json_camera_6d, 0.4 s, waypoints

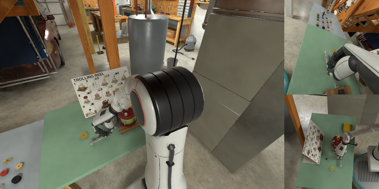R -221 237 750, 2 78 63, -100 1 2, 11, tips 22 50 176, 34 81 178, 9 84 177, -14 60 80, -31 60 73. Base. Camera 722, 0 -77 -63
{"arm": {"position": [-0.221, 0.237, 0.750], "rotation": [-0.006, 0.630, -0.777, -1.000, 0.011, 0.017], "gripper": 0.011, "thumb": [0.022, 0.050, 0.176], "index": [0.034, 0.081, 0.178], "middle": [0.009, 0.084, 0.177], "ring": [-0.014, 0.060, 0.080], "little": [-0.031, 0.060, 0.073]}, "base": [0.000, 0.000, 0.000]}

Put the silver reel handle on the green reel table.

{"arm": {"position": [-0.226, 0.263, 0.766], "rotation": [0.003, 0.629, -0.777, -1.000, 0.004, 0.000], "gripper": 0.000, "thumb": [0.024, 0.068, 0.170], "index": [0.032, 0.073, 0.175], "middle": [0.009, 0.076, 0.174], "ring": [-0.015, 0.060, 0.079], "little": [-0.031, 0.060, 0.073]}, "base": [0.000, -0.001, 0.000]}
